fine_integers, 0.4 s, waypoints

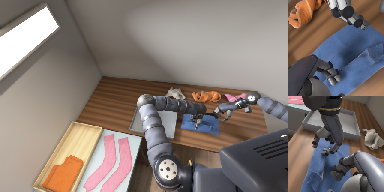R 496 -65 91, -36 11 -93, 29 96 0, 24, tips 15 28 124, 24 66 125, 7 67 125, -10 41 66, -21 39 59. L 450 75 40, -42 5 -90, -90 11 43, 23, tips 15 -28 124, 23 -66 125, 6 -66 125, -10 -41 66, -21 -40 59. Base. Camera -27 213 972, 58 24 -78, 21 -97 -14
49566,-6468,9091,-4000,-27331,-799,2379,1456,2765,12432,2354,6624,12529,654,6663,12542,-995,4058,6585,-2146,3948,5923,44959,7483,3953,18670,-20986,-4670,2334,1466,-2773,12422,2332,-6594,12515,620,-6621,12510,-982,-4065,6577,-2146,-3954,5903,0,0,0

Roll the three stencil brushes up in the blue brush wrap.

49570,-6463,9078,-4027,-27328,-822,2359,1477,2829,12434,2352,6630,12528,651,6669,12539,-998,4063,6575,-2128,3916,5925,45451,7463,3601,18671,-20987,-4662,2353,1478,-2749,12425,2330,-6600,12514,617,-6570,12507,-984,-4069,6567,-2084,-3954,5826,0,0,-4
